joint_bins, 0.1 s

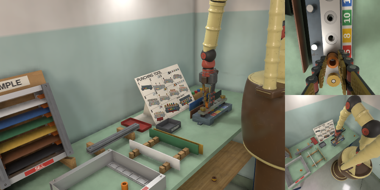R joints -9 22 46 101 1 12 -102, 458 72 926, -1 0 -100, -94 -35 1, 23. Torso joints 416. Base. Camera -640 997 1483, 86 -40 -33, -44 -89 -7

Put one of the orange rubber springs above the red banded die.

128 129 128 127 128 127 128 41 128 128 128 128
